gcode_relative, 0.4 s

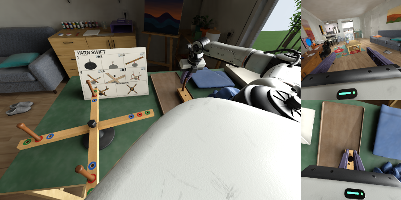R 304 -711 96, 21 -21 -96, -72 -69 0, 18. L 2 657 388, 90 42 -7, 42 -91 0, 128. Base. Head -55 44. Camera 117 -67 538, 41 -59 -69, -82 -57 0

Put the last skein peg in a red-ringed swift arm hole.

T1 G91 G1 X1.7 Y7.0 Z26.2 A0.0 B0.0 C2.0 S15.8
